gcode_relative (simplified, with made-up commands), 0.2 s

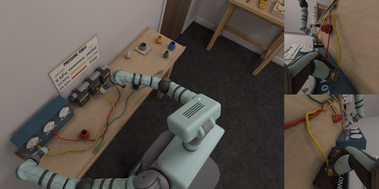R 661 -42 51, 54 2 -84, -3 100 0, 0, tips 13 30 105, 14 45 106, 5 38 53. L 614 448 54, 59 2 -81, -4 100 0, 0, tips 16 -34 104, 14 -48 106, 5 -38 52. Base. Camera 80 367 1214, 27 -43 -86, -76 -65 9

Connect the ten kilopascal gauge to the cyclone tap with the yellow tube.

T1 G91 G1 X2.0 Y-0.1 Z-0.2
T2 G91 G1 X2.2 Y0.4 Z-0.5
